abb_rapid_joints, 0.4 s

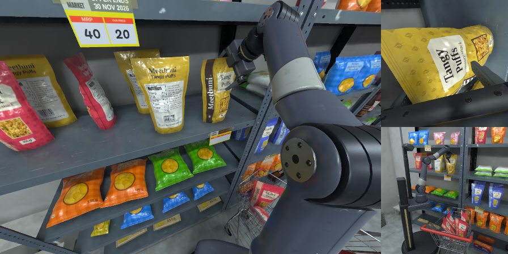R joints -8 22 38 24 82 60, 584 169 1466, 51 48 -71, -52 -49 -70, 106. Torso joints 577. Base. Head 13 38. Camera 25 174 1616, 77 18 -61, 23 -97 0
MoveAbsJ [-8.3,21.9,37.6,24.2,82.1,60.0], vmax, fine, tool0;
g_MoveTo 106.0;
Set_torso [576.7];
Set_base [0.0,0.0,0.0];
Set_head [13.5,37.6];

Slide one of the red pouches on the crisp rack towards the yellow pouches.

MoveAbsJ [-6.7,18.8,42.1,25.2,81.2,58.0], vmax, fine, tool0;
g_MoveTo 62.7;
Set_base [-0.1,0.0,0.0];
Set_head [13.3,37.6];
